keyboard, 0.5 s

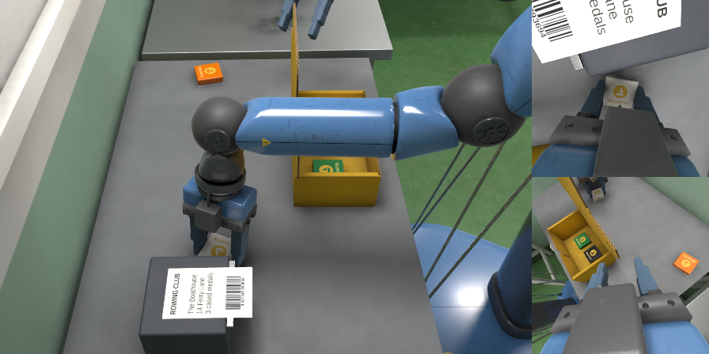R 56 545 897, -36 66 -66, -88 0 47, 50. L -77 684 496, -7 98 -16, -92 0 39, 53. Base. Camera 1504, -1 73 69, 100 1 0

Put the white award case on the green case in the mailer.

L> d74 r68 s6 i11 e6 l4 x5
